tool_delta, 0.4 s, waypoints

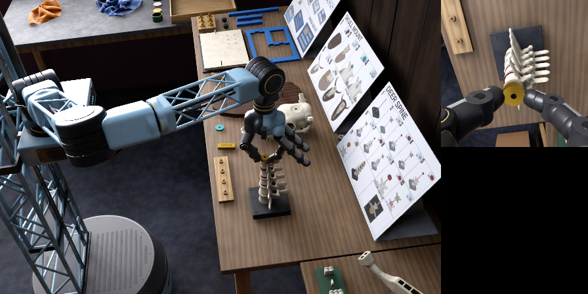R 55 974 1023, -1 100 -1, 99 1 -11, 19, tips 0 -23 176, 30 118 163, 0 19 178, -30 119 162. Base. Camera 2041, -5 67 74, 100 8 0

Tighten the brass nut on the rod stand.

R500500499499501580485t500513495i500490507m500484494r500491508 B500500500
